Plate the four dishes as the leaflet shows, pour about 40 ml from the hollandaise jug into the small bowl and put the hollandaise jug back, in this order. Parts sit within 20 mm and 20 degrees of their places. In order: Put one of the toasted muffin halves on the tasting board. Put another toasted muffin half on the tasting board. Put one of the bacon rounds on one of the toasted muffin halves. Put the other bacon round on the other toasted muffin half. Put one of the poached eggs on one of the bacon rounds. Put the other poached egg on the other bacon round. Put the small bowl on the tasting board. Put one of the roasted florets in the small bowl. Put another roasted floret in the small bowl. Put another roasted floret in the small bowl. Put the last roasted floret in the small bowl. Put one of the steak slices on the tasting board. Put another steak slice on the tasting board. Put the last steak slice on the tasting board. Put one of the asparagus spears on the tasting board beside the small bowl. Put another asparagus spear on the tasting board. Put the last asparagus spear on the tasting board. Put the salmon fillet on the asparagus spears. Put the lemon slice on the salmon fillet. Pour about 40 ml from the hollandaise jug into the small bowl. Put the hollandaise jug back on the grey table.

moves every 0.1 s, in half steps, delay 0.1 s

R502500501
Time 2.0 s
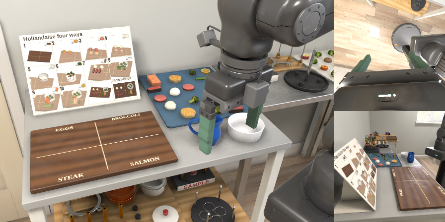C534 R531584360500600500578500563110e614494387

B502501495
B509504482
B517509464
B525512449
B529514440
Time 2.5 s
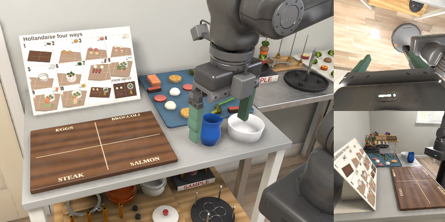C534 R526584368500600500582500557110e611494389

B531514436
B530514437
B527512445
B520509457
B512506474
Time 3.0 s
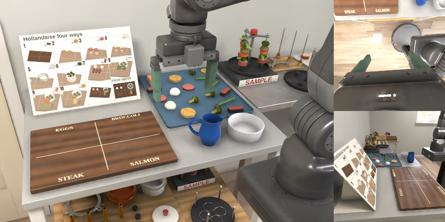C534 R511584398500600500593500537110e599494399

B504502490
R503498497
hold
hold
hold
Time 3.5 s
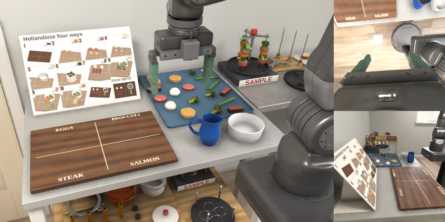C534 R511584402500600500594500534110e597494401

hold
hold
R504512523
R508526548500500500494
R513538571
R514548584500500500489
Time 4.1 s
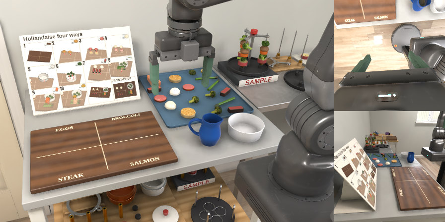C534 R511587407500600500594500534110e597494401

R516552591
R515552593502500501496
R516552595
R516552597500500500496
R516554595
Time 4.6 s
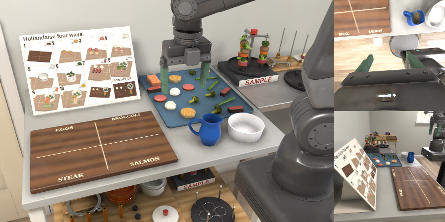C534 R515600431500600500594500534095e588494401

R514554595502500501495
R514554595
R516554595503500499496
R516554595
R515554593502500501494
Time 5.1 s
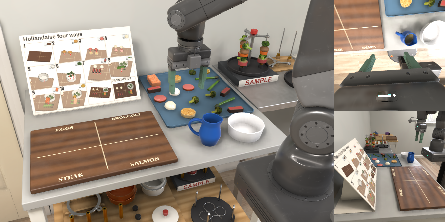C534 R519615457500600499594500534082e572496411

R515554593
R516556591502500501492
R514560590
R513564588
R512568583
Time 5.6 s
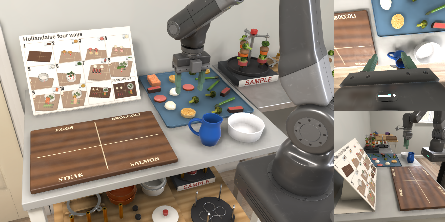C534 R523631482500600499594501534068e558504430

R512572577
R511578568
R511582557
R507572539
R504556518
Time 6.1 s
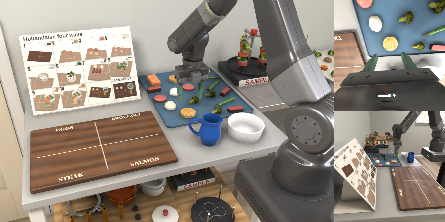C534 R525652502500600500594500534068e548518452

R502532505
R502512501
hold
hold
hold
hold
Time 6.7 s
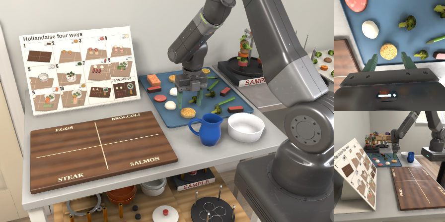C534 R526660505500600500594500534068e544524458

R503498497
R503496497
hold
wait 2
R499522497
R497542497
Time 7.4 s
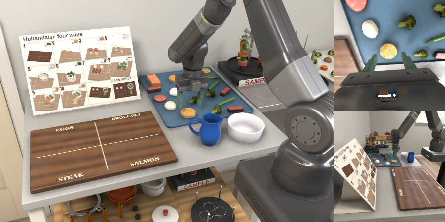C534 R526660505500600500594500534068e545524457

R496542499
R501530498
R503516499500500500500
hold
hold
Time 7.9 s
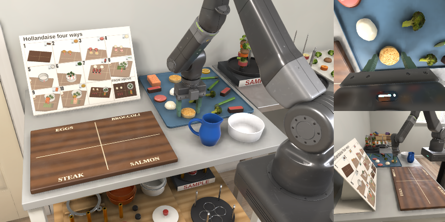C534 R525669504500600500594500534068e541529462

hold
R501498498500500500486
hold
hold
hold
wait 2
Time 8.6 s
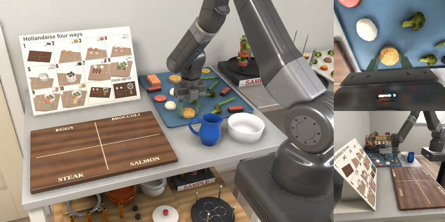C534 R525669504500600500594500534055e541530461

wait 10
R503494499
R503490499
R503486499
R501482498
R501476498
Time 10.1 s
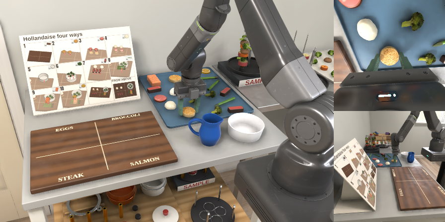C534 R525667504500600500594500534054e541528461

R501474498
R503482499
hold
hold
hold
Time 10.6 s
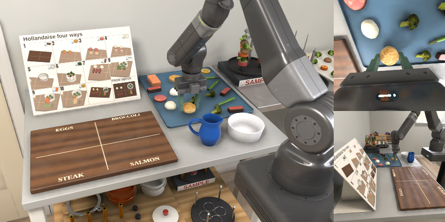C534 R525663504500600500594500534054e543525459

hold
R488488493
R469478485
R446478474
R426484464
R413490460
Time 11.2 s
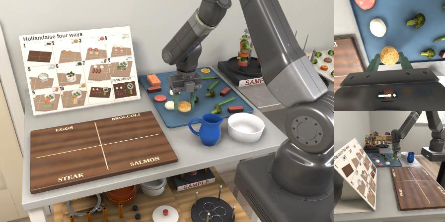C534 R519660501500600500594500534054e541524455

R411494457
R410498456
R410500454
R408498456
R410496456
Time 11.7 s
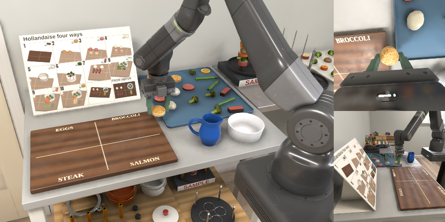C534 R494659490500600500594500534054e529527445

R410498456
R410500456
R410500456
R410498456
R410498456
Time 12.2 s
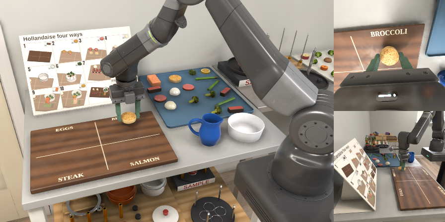C534 R468659478500600500594500534054e517533436

R410498456
R410500456
R411504457
R414510460
R424514464
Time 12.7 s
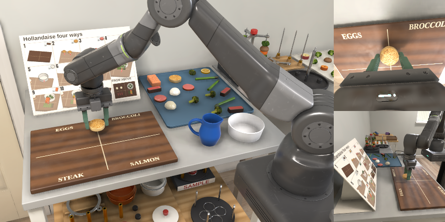C534 R443659466500600500594500534054e506544429

R446520474
R470522483
R488518493
R499510497
R503504499
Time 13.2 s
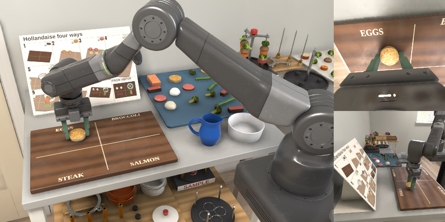C534 R429665460500600500594500534054e499555425

hold
hold
R503498499500500500510
hold
hold
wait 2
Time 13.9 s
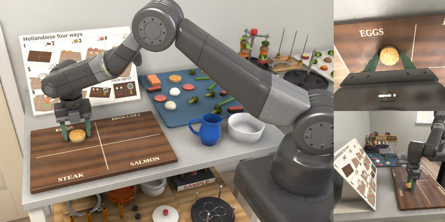C534 R429665460500600500594500534064e498555425

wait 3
R502482501
R506464502
R524452517
R545450535
R565462556
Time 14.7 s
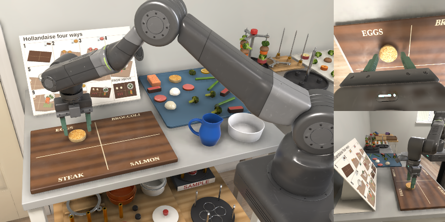C534 R431659462500600500594500534064e501551426

R578478567
R584490573
R584494573
R584496573
R586498574
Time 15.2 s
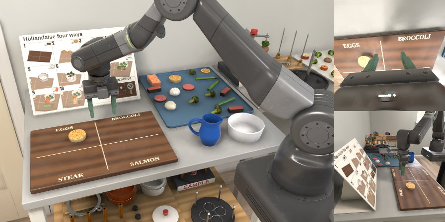C534 R451654480500600500594500534064e512540436

R584496573
R584498573
R584498573
R586498574
R583498577
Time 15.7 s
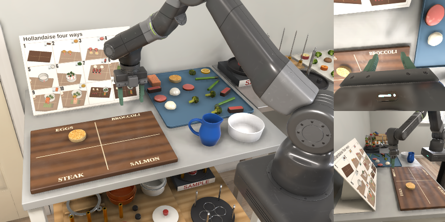C534 R474654501500600500594500534064e522535448

R577498579
R572498584
R568498589
R560498592
R552498596500500500503
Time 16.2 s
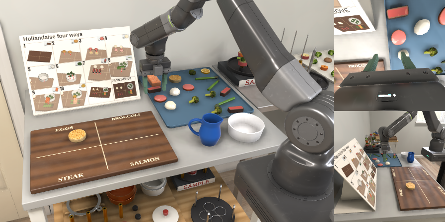C534 R494654523500600499594500534064e532537462

R546500600
R543500603
R541500604
R539500604
R538506601
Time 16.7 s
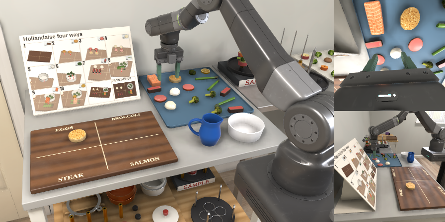C534 R507654551500600499594500534067e539549478

R535514596
R526524574
R519528547
R511518523
R504506508
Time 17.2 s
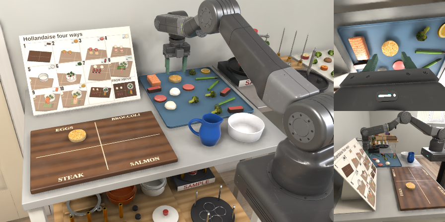C534 R515659574500600499594500534067e542570491

hold
hold
hold
R498520499
R494542498502500501500
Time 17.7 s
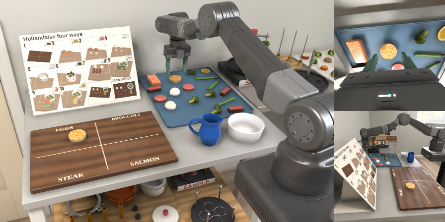C534 R515660575500600499594500534067e542572491

R494544498
R499530497
R503514499
R503504499
hold
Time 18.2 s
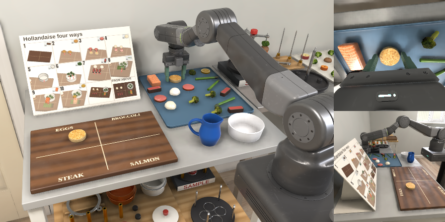C534 R514669575500600500594500534067e541577492

hold
R501498498500500500487
hold
hold
hold
hold
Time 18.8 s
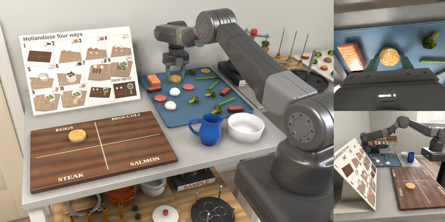C534 R514669575500600500594500534056e541577492

hold
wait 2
R501498496500500500497
R501498496500500500496
R501498498500500500509
hold
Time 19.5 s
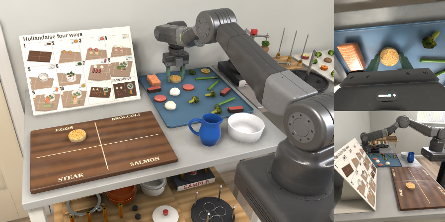C534 R514669575500600500594500534054e541577492

R503498499
hold
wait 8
R501494498
R501490498
R501484498
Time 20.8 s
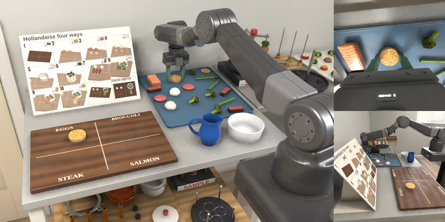C534 R514669575500600500594500534054e541577492

R503480499
R503476499
R501474498
R501482498
hold
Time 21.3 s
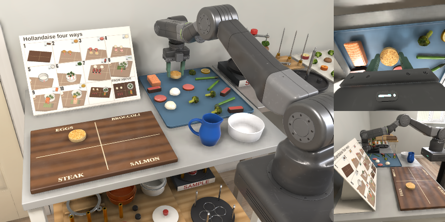C534 R514663575500600500594500534054e542574492

hold
R498484487
R492468469
R480464444
R474474420
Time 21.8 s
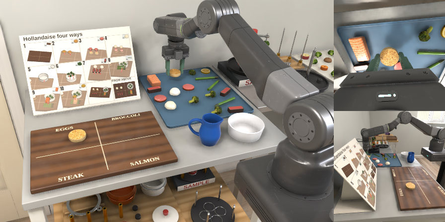C534 R512659571500600500594500534054e541569490

R469482405
R468488401
R467494398
R465498398
R462498399
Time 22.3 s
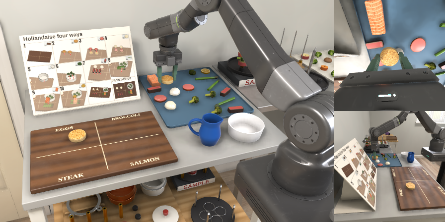C534 R503656545500600500594500534054e537548476

R459498402
R453498406
R446498410
R440498414
R434498418
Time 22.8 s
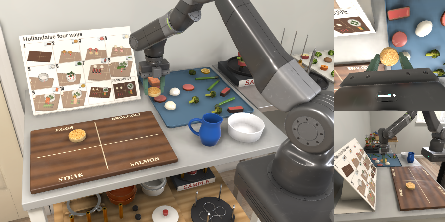C534 R490656519500600500594500534054e530538461

R427498425
R424498429
R420498433
R418498434
R417498436
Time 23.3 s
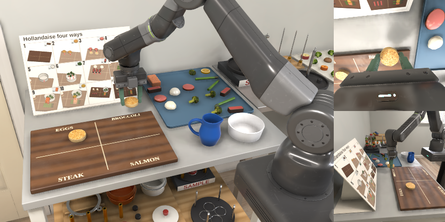C534 R469656499500600500594500534054e520538449

R419498436
R420498434
R418498434
R418498434
R419500436
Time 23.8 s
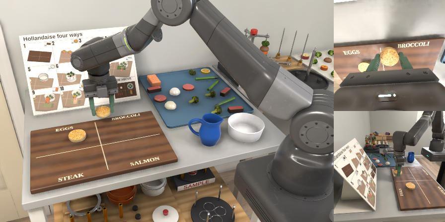C534 R445656482501600500594500534054e509545438

R419498436
R418498434
R418502434
R419506436
R424516440
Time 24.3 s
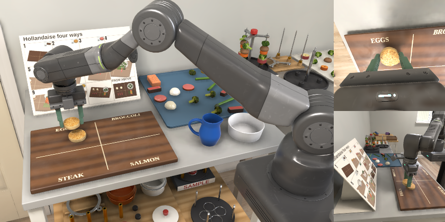C534 R422657464501600500594499534054e498556428

R434524446
R456530463
R478530479
R492522493
R499512497
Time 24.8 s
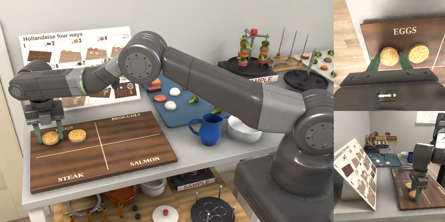C534 R409664454501600500594499534054e490573421

hold
R503500499
hold
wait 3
R504498499
hold
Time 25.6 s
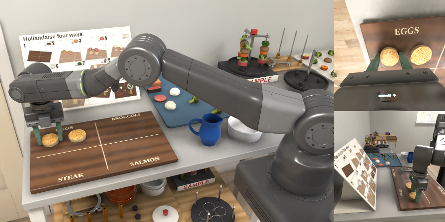C534 R409666454500600500594500534054e490575421

hold
hold
R503496499500500500510
hold
hold
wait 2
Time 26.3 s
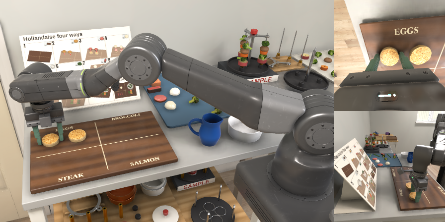C534 R409665454500600500594500534064e490575421

hold
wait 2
R503480499
R508464503
R525454518
R545456534502502501500
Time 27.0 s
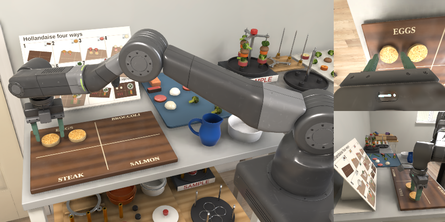C534 R410661454500600500594500534064e491572421

R557466542500510500500
R561482543500520500500
R562492546500528500500
R566492547500534500500
R576494555500536500500
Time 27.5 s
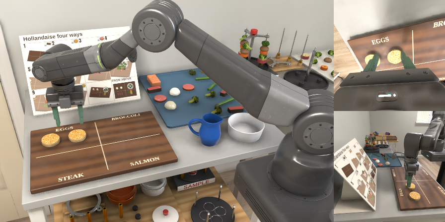C534 R425655467500600500598500518064e498556427

R584496562500534500500
R587498566500532500500
R589498566500530500500
R589498566501530498500
R589496566501530498500
